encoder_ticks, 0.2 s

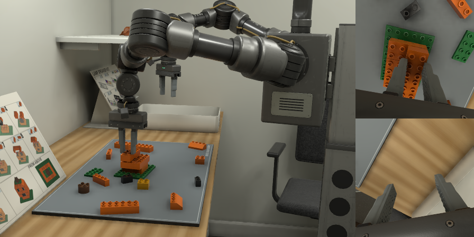R joints 117 20 -121 85 -71 27 -88, 590 -210 976, 0 0 -100, 88 -48 0, 61. L joints 108 39 -119 105 -69 9 70, 518 306 869, 1 0 -100, 99 10 1, 24. Torso joints 665. Base. Camera -76 1487 1242, 34 -92 -20, -94 -35 2
3384,2270,674,3014,1236,2358,1043,61,3272,2492,694,3238,1259,2145,2842,24,665,0,0,2048

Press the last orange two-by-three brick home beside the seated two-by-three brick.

3383,2267,672,3008,1236,2360,1041,61,3252,2491,691,3232,1270,2130,2838,0,665,0,0,2048
